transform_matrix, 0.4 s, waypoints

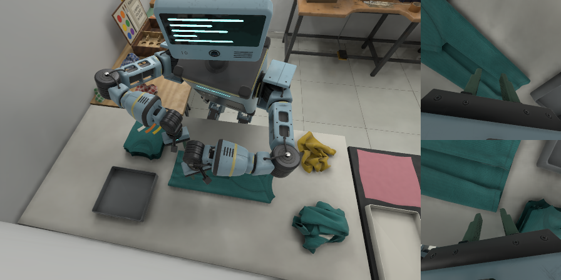R 408 -72 895, 1 -1 -100, 68 -74 1, 40. L 496 77 901, 0 -1 -100, 69 -73 0, 40. Base. Camera 760 292 1741, -45 -25 -86, -43 90 -3
right matrix: 0.736 0.677 0.010 0.408 0.677 -0.736 -0.006 -0.072 0.003 0.011 -1.000 0.895; gripper: 0.040
left matrix: 0.725 0.689 -0.002 0.496 0.689 -0.725 -0.007 0.077 -0.006 0.004 -1.000 0.901; gripper: 0.040
base: 0.000 0.000 0.000

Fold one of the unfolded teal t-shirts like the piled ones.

right matrix: 0.969 0.248 0.008 0.400 0.248 -0.969 -0.003 -0.074 0.007 0.005 -1.000 0.880
left matrix: 0.965 0.263 0.001 0.554 0.263 -0.965 -0.012 -0.025 -0.002 0.012 -1.000 0.877
